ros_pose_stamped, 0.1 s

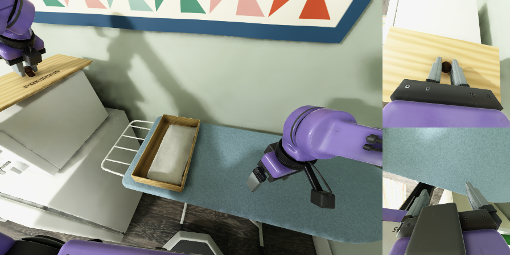R 307 -188 1011, 0 0 -100, 39 -92 0, 92. L 510 570 1194, 17 65 -74, 97 -25 0, 25. Base. Camera 129 9 1402, 66 7 -74, 10 -99 0
right_pose: {position: {x: 0.3065, y: -0.1877, z: 1.0107}, orientation: {x: 0.980, y: 0.201, z: -0.001, w: 0.002}}
right_gripper: {position: 0.0921}
left_pose: {position: {x: 0.5105, y: 0.5703, z: 1.1937}, orientation: {x: -0.738, y: -0.569, z: -0.286, w: 0.221}}
left_gripper: {position: 0.0251}
base: {forward: 0.0000, left: 0.0000, turn_left: 0.000}

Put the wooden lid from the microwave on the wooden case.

right_pose: {position: {x: 0.3064, y: -0.1881, z: 1.0107}, orientation: {x: 0.980, y: 0.201, z: 0.000, w: 0.002}}
left_pose: {position: {x: 0.4999, y: 0.4888, z: 1.1946}, orientation: {x: -0.734, y: -0.575, z: -0.282, w: 0.224}}
left_gripper: {position: 0.0004}
